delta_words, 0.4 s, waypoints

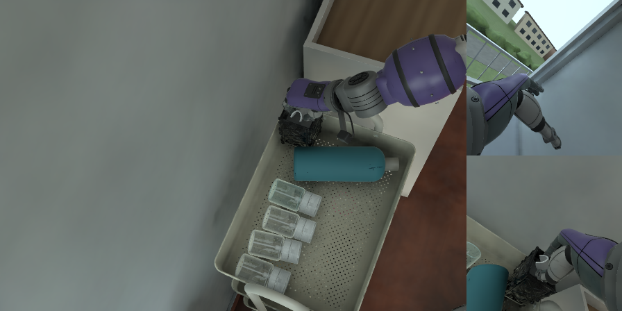R 4 1140 561, -13 98 13, -89 -17 41, 11, tips 15 28 124, 15 65 125, 7 44 74, -10 40 66. L 17 675 -127, -88 15 45, 44 -7 89, 96, tips 15 12 123, 21 -106 124, 4 -106 125, -13 -107 122. Camera 1979, -12 92 38, 99 12 0

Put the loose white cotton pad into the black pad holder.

R right 1 up 7 open 8t500494500i500506500m500500500r500500499 L up 1
